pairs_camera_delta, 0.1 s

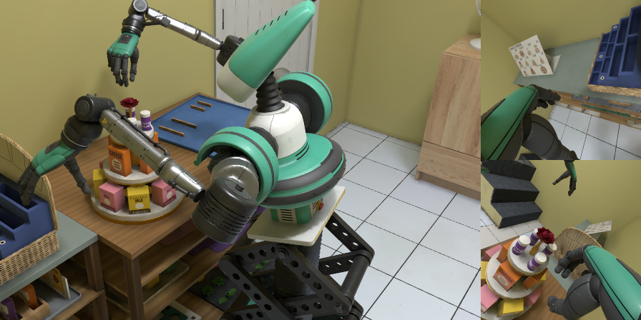R -341 -244 1643, -5 91 40, -30 37 -88, 38, tips 15 20 124, 24 73 125, 7 73 125, -10 40 66, -21 39 59. L -392 67 1161, -1 86 51, 99 -7 14, 96, tips 15 12 123, 21 -106 124, 4 -106 125, -13 -107 122, -28 -104 102. Base. Camera 1753, 2 -86 -52

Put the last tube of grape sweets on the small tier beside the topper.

R: position x=+24 y=-23 z=+38 rotation rx=+0.2 ry=+0.1 rz=-0.3 grip=+1 thumb thumb_x=+0 thumb_y=+0 thumb_z=+0 index index_x=+0 index_y=+0 index_z=+0 middle middle_x=+0 middle_y=+0 middle_z=+0 ring ring_x=+0 ring_y=+0 ring_z=+0 little little_x=+0 little_y=+0 little_z=+0 | L: position x=+0 y=+0 z=+0
